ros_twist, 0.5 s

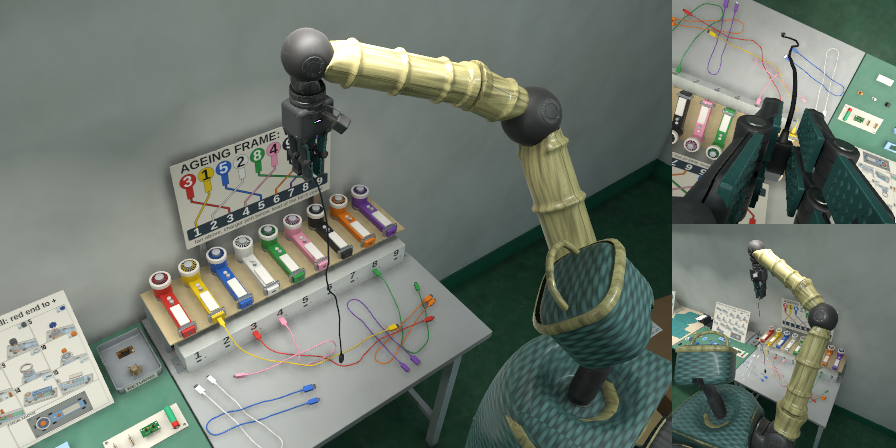R 643 72 759, 1 0 -100, 10 99 0, 15. Camera -10 711 1464, 49 -54 -68, -73 -69 2

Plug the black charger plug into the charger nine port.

twist: {linear: {x: 0.000, y: 0.000, z: 0.000}, angular: {x: 0.00, y: 0.00, z: 0.00}}
gripper: {position: 0.000}
